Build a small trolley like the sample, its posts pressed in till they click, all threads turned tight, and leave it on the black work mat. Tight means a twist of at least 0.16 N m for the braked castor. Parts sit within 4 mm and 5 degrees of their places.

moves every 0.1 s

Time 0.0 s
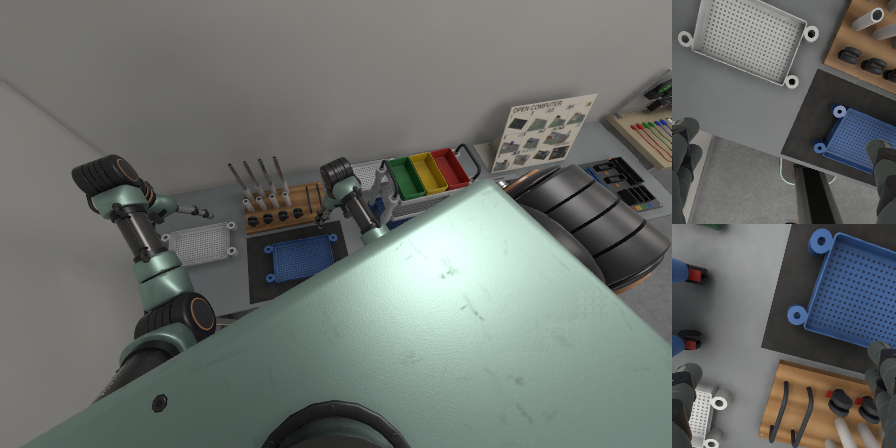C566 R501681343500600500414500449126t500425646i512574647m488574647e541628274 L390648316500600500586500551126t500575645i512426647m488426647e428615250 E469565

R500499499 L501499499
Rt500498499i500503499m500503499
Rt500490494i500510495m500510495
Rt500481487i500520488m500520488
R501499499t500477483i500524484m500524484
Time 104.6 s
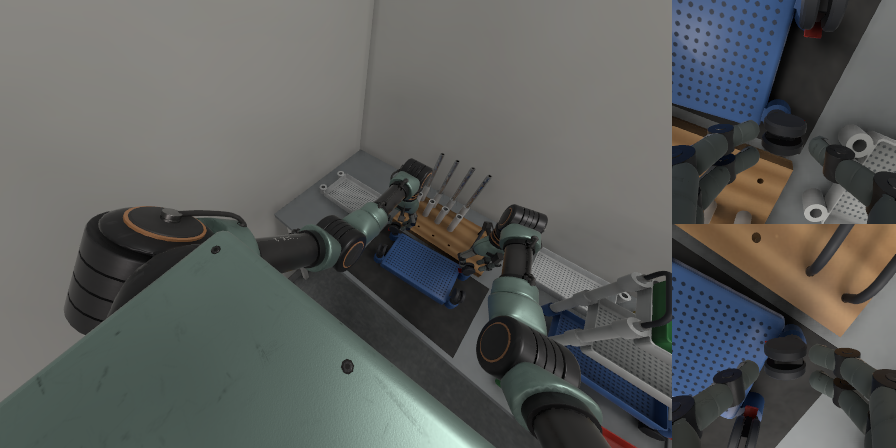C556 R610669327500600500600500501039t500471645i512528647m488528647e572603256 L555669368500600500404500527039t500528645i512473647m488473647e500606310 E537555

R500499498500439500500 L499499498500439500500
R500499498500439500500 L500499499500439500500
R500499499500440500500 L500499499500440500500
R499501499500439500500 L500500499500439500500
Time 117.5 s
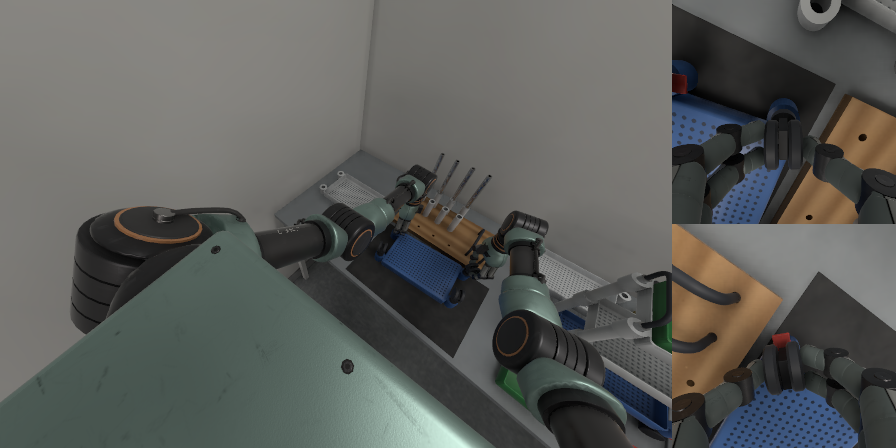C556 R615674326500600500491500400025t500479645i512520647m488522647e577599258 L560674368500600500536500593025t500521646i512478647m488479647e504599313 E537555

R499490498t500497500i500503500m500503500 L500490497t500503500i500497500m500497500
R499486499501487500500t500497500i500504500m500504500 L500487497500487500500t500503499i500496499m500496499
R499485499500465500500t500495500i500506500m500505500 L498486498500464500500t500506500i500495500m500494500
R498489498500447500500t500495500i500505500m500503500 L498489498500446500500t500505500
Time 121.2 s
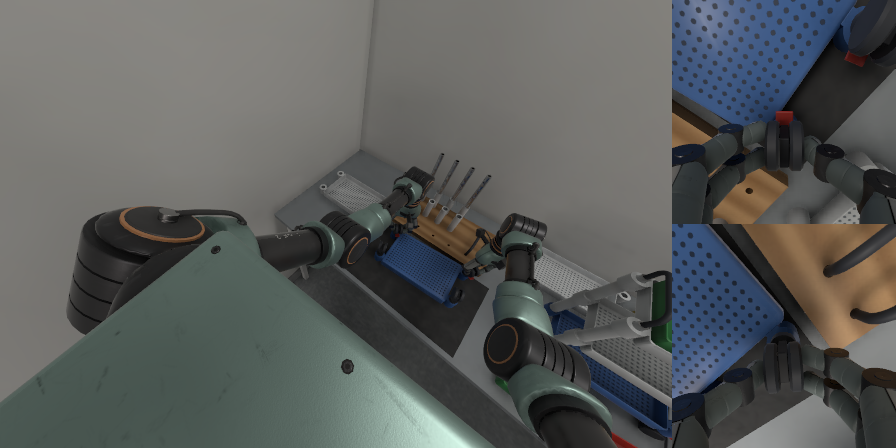C556 R613674325500600500597500523023t500480645i512519646m488520647e575603256 L558675367500600500401500512023t500521645i512480646m488481646e502603311 E537555

R494499500500562500500 L496499502500561500500
R495499501500561500500 L496499502500561500500
R495499502500561500500 L497498503500562500500
R496499503500561500500 L498499503500561500500
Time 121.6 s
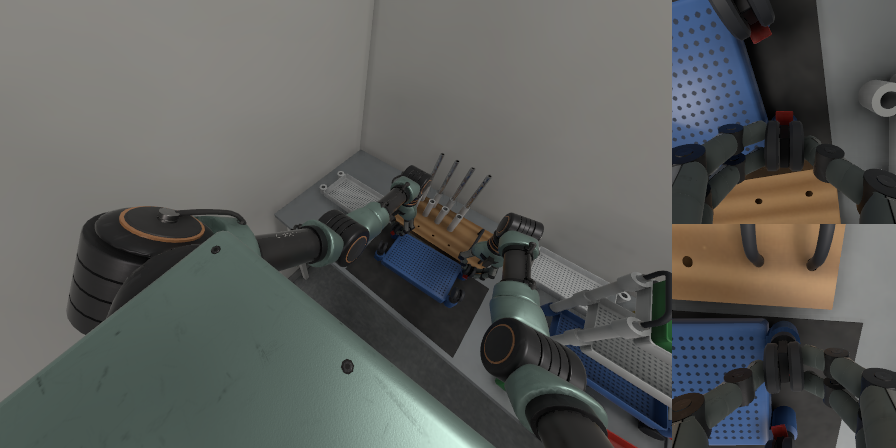C556 R611675325500600500574500433023t500480645i512520646m488520647e574603256 L557675368500600500454500589023t500521645i512480646m488481646e502603312 E537555

R497499503501562500500 L499499503501562500500
R498499504501561499500 L500498503501561500500
R499499503500551500500t500508498i500494498m500492498 L501498502500552500500t500491497i500507498m500506498
R500498502500530500500t500501500i500499500m500499500 L501498500500531500500t500498500i500501500m500501500
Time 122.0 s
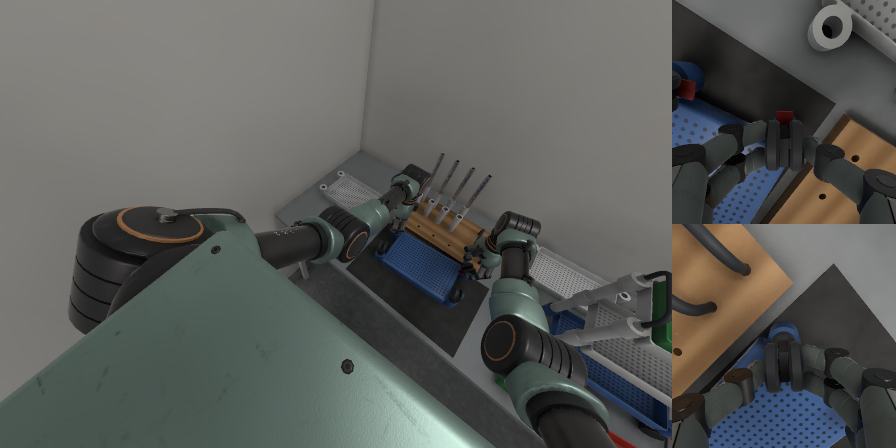C556 R611675326500600500512500401023t500480645i512520646m488520647e574602257 L557675370500600500523500597023t500521645i512480646m488481646e502602313 E537555

R500496500500510500500t500499500i500501500m500501500 L501495499t500501500i500499500m500499500
R500491499t500497500i500502500m500502500 L500491497t500502500i500497500m500497500
R500487499501491500500t500496500i500503500m500503500 L500487497500491500500t500503500i500496500m500496500
R499485499501469500500t500494500i500506500m500505500 L499486498500469500500t500506500i500494500m500493500
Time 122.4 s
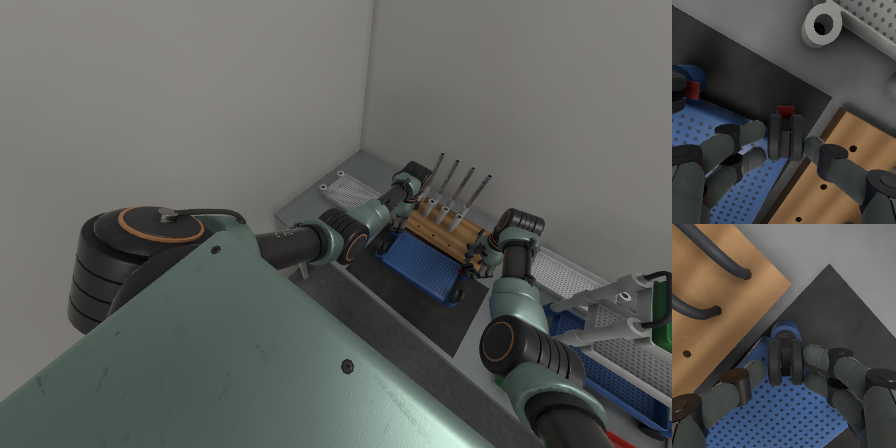C556 R610672327500600500507500400029t500477645i512523647m488523647e573602256 L557672369500600500528500596029t500524646i512477647m488478647e502602312 E537555

R498488498500450500500m500505499 L498488498500450500500t500506499
R499492498500440499500t500496500 L498492499500440500500t500504500
R500497498500438499500 L498497499500438500500t500501500
R500499498500439500500 L499499499500439500500
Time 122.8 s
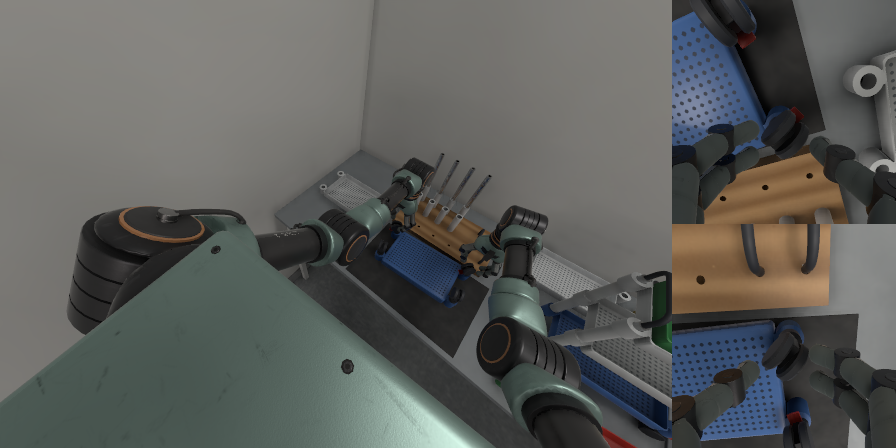C556 R610669327500600500581500441039t500472645i512528647m488528646e572603256 L557669369500600500445500583039t500529646i512472647m488473647e502603312 E537555

R499499498500438500500 L499499498500439500500
R499499498500439500500 L499499498500439499500
R499499498500439500500m500499500 L499498498500438499500
R499499499500439500500 L499499499500439500500
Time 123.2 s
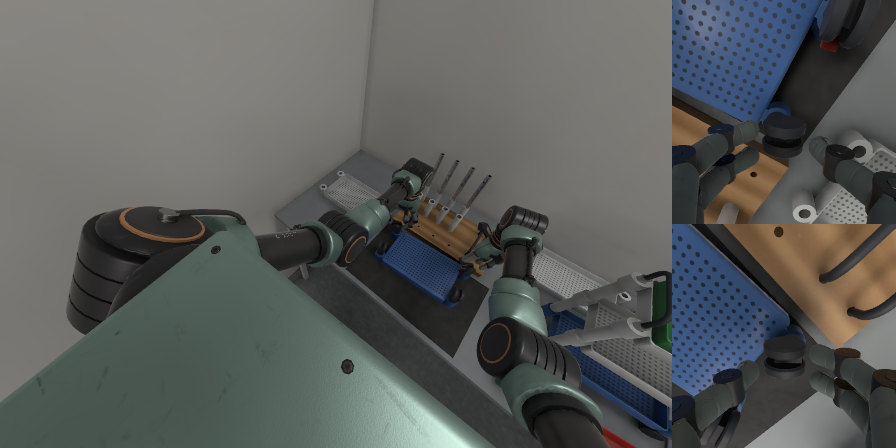C556 R610669326500600500598500522039t500472645i512528647m488528646e572603256 L557669369500600500401500513039t500529646i512472647m488473647e501604311 E537555

R499499499500439500500 L499499499500440500500
R500499499500438500500 L499499499500439500500
R500499498500439500500 L499499498500439500500
R500499498500439500500 L500500498500438500500
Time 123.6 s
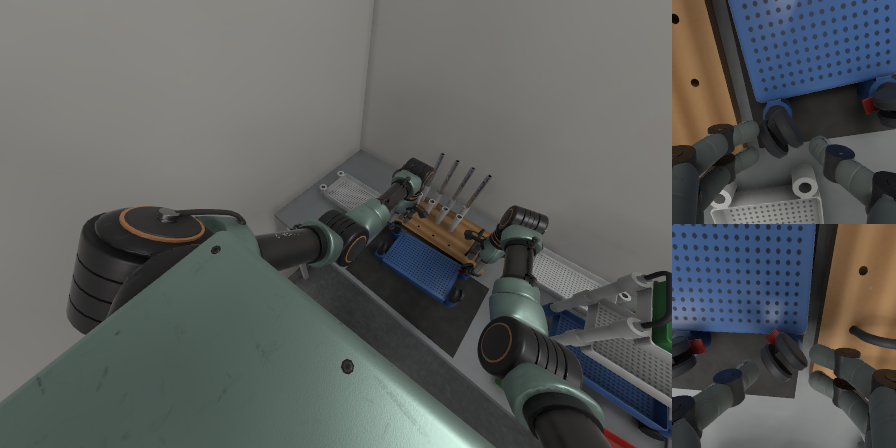C556 R610669326500600500547500588039t500472645i512528647m488527646e573603256 L557669369500600500425500434039t500529646i512472647m488473647e501603312 E537555

R500501498500440500500 L500501498500440500500
R500501499500453500500 L499501499500453500500
R499500499501477500500 L499499499500477500500
hold
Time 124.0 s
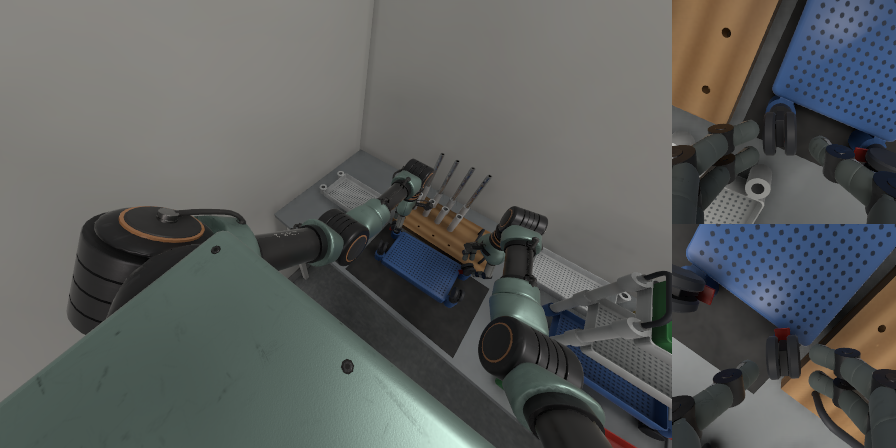C556 R610670326500600500496500600039t500472645i512528647m488527646e573603256 L557670369500600500469500405039t500529646i512472647m488473647e501603312 E537555

R499499498
Rt500501500i500498499 L499499499t500499500i500501500m500501500
R500502498t500505500i500494499m500496500 L500503500500499500500t500495500i500506500m500505500
R499508499500498499500 L501508501500496500500
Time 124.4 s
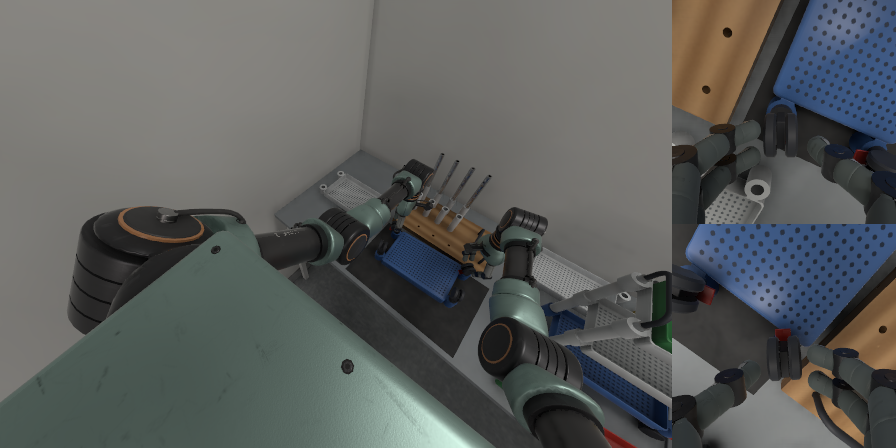C556 R611670326500600500496500600036t500473645i512526646m488527646e573603256 L557670369500600500469500405037t500527646i512474647m488474647e502602312 E537555

R499511499t500505500m500496500 L501510501500495500500t500495500i500506500m500505500
R499510499t500505500i500496500m500496500 L500509500t500495500i500506500m500505500
R500505499500500500500t500505500i500496500m500496500 L499505499t500495500i500506500m500505500
Rt500505500m500496500 Lt500498500i500502500m500505500
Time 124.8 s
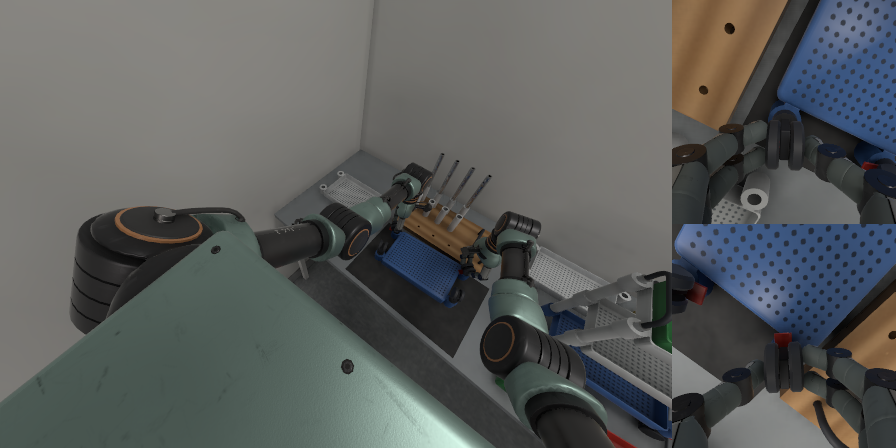C556 R611675326500600500494500600025t500479646i512521646m488521646e573602256 L558674370500600500474500404025t500522646i512480647m488480647e503600314 E537555

R499499499500515500500t500499500i500501500m500496500 L499501499501515499500i500502499m500501499
R499499501500538500500t500503499i500498500m500498500 L499501501500538500500t500493497i500506497m500505498
R500500503500554500500t500508497i500494498m500494498 L500501502500554500500t500487495i500511496m500508497
R501500503500559500500t500514495i500490497m500490497 L501500502500560500500t500485494i500513496m500509497
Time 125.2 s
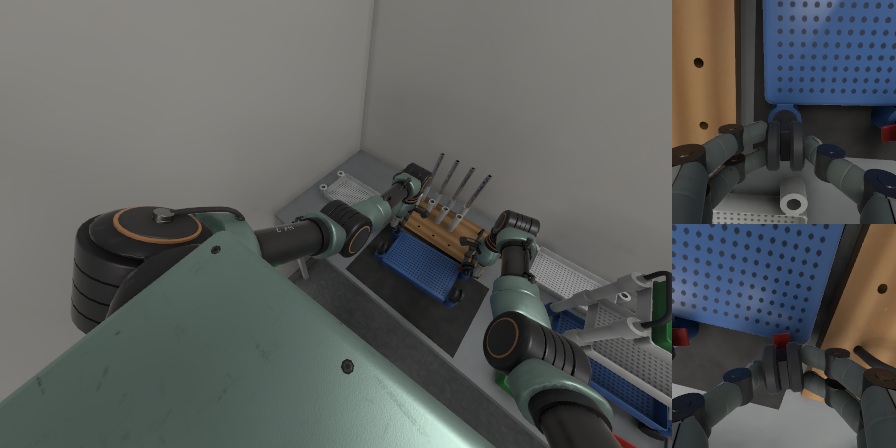C556 R611675327500600500546500589024t500479645i512520646m488521646e574600258 L558675371500600500428500431023t500521645i512480646m488481646e503599315 E537555

R502499502500560500500t500515494m500489496 L502499502500560500500i500512497
R502499502501562500500m500490497 L503499501500562500500
R503499501501561500500t500514495i500491497 L503499501501561500500t500486495
R503498500500560500500 L503499500501560500500
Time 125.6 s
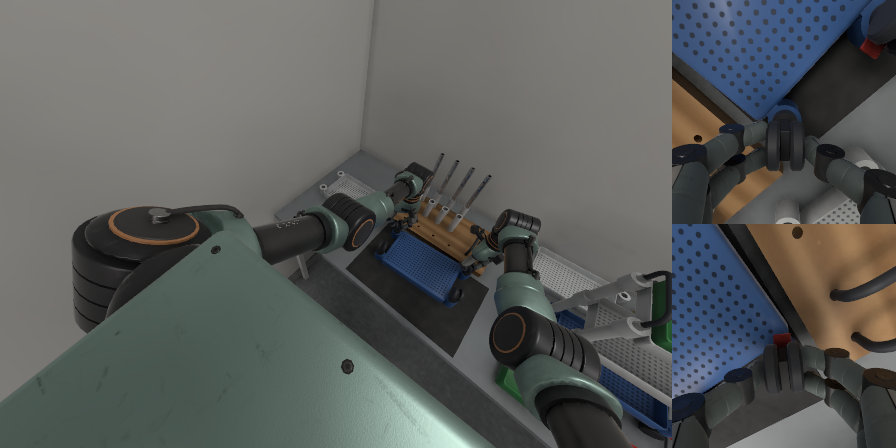C556 R612675329500600500594500533023t500480645i512519646m488521646e576598259 L560675371500600500400500499023t500521645i512481646m488481646e505596317 E537555

R503498500500561500500 L503499499500561500500
R504499499500562500500 L503499498500562500500
R504499498501561500500 L503499497500561500500
R503498497500562500500 L502499496501562500500
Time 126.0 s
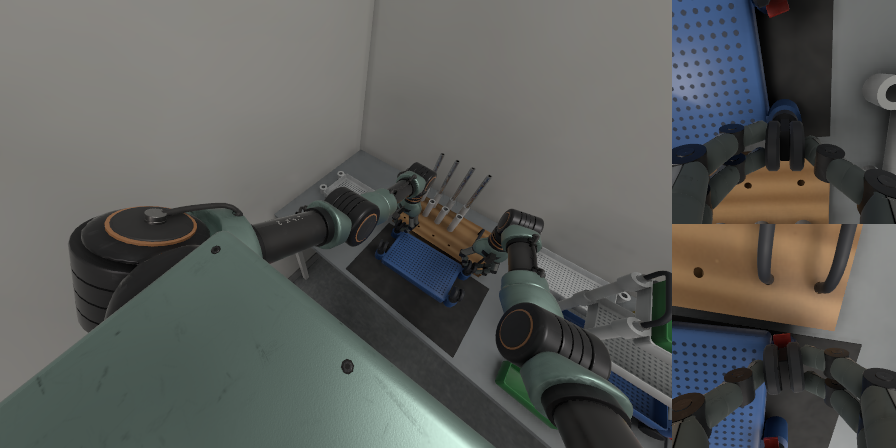C556 R614675329500600500587500450023t500480645i512519646m488521646e578596260 L561675371500600500434500575023t500521645i512481647m488481646e506593318 E537555

R502499496500560500500 L502499495501560500500
R502499496500560500500 L501499494500561500500
R501498495500558500500t500511496i500493498m500491497 L500499494500558500500t500489496i500509497m500507498
R500498496500539500500t500504499i500497499m500496499 L500498495500539499500t500496499i500504499m500503499
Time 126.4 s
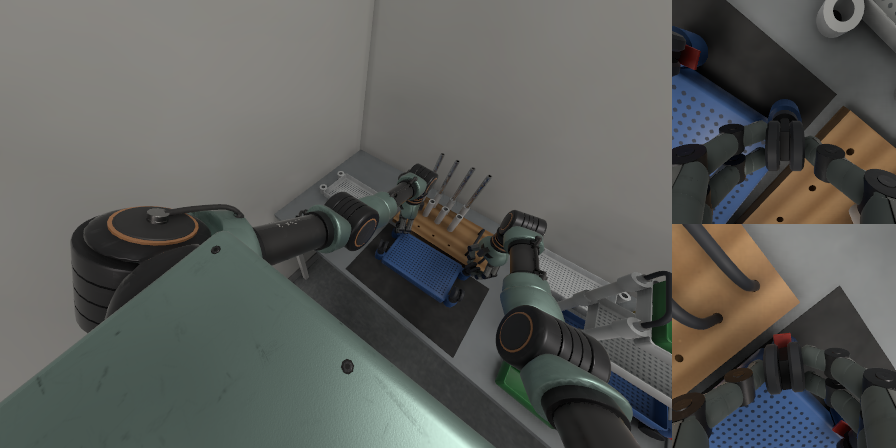C556 R615675327500600500513500401023t500480645i512520646m488521646e578597259 L561675370500600500520500598023t500521645i512480647m488481646e506595316 E537555

R500497498501517500500t500499500i500501500m500501500 L500497496500517499500t500501500i500499500m500499500
R499493498t500498500i500502500m500502500 L500493497t500502500i500498500m500498500
R499488498500498500500t500497500i500503500m500503500 L500488498500498500500t500503500i500497500m500496500
R499485498500479500500t500496500i500504500m500503500 L500485498500479500500t500503500i500496500m500495500
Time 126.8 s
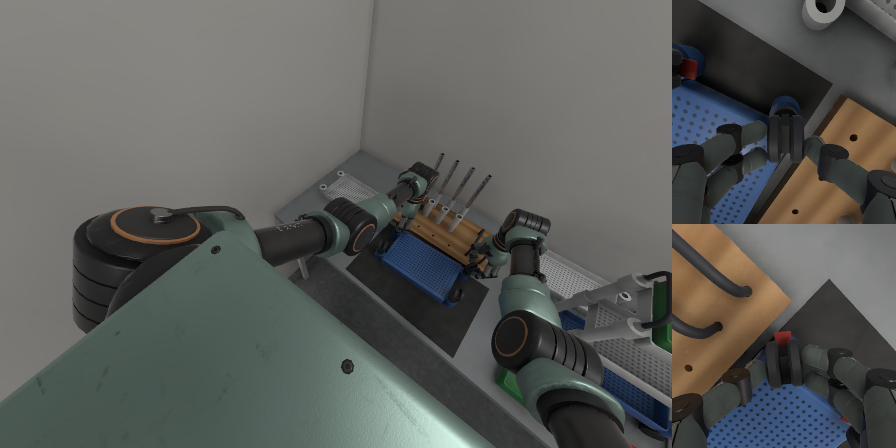C556 R615672327500600500509500400029t500477645i512523646m488524647e577599258 L562672369500600500524500597029t500524646i512478647m488479646e505597315 E537555

R499486498500456499500t500494500i500505500m500504500 L498486498500456500500t500505500i500494500m500494500
R498491498500442500500 L498491498500442500500
R498496498500440500500 L498496498500440500500t500502500m500497501
R499498498500439500500 L499498499500438500500
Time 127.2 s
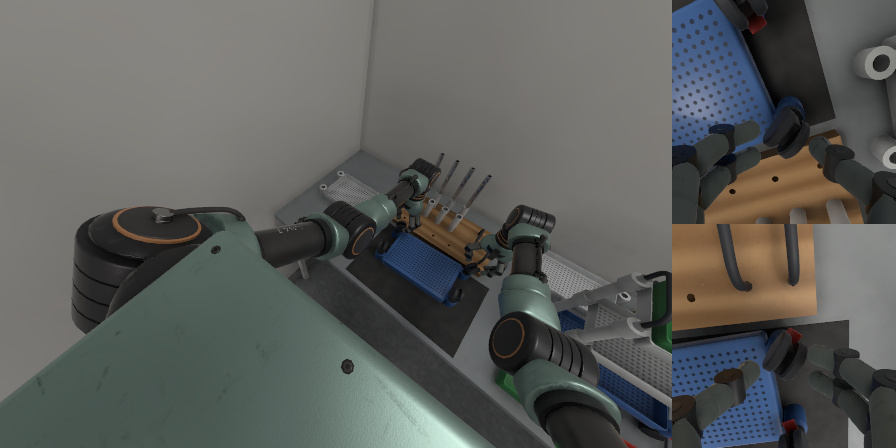C556 R615669327500600500570500428037t500472645i512527646m488527647e576600257 L562669369500600500457500590038t500529646i512473647m488474646e505598314 E537555

R499500498500439500500t500499500 L498499499500439500500
R499499499500439500500 L499498499500439500500m500499500
R499499498500439500500 L498498498500440500500
R499498498500438500500 L499498498500438500500
